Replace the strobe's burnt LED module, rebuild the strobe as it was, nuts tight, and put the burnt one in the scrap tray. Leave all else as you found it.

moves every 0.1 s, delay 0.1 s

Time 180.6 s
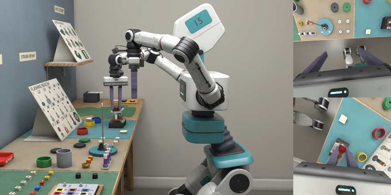C509 R457588740500600500405500468029e506518797 L485558656500600500495500600128e538505604

R500505500500447500500e496509504
R500505500500446500500
R500505500500446500500
R500504500500446500500
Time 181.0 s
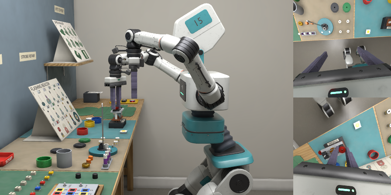C509 R457588740500600500448500415029e505521798 L485558656500600500495500600128e538505604

R501504500500446500500
R501504500500446500500
R501504500500445499500e497508502
R500504501500445499500e497507501
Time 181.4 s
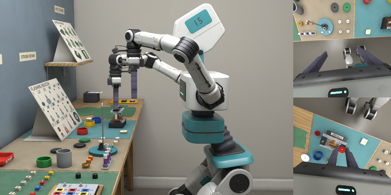C509 R457588740499600500526500403029e503525799 L485558656500600500495500600128e538505604

R500503501500446499500
R500503501500446499500
R500503501500446500500
R500503501500446500500
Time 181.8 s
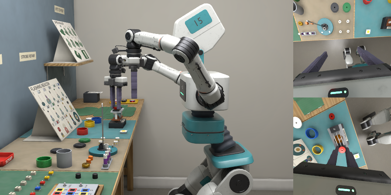C509 R457588740500600500593500463029e501529800 L485558656500600500495500600128e538505604

R500503501501446500500e497506500
R500503501501446500500
R500502501500446500500
R500502501500446500500
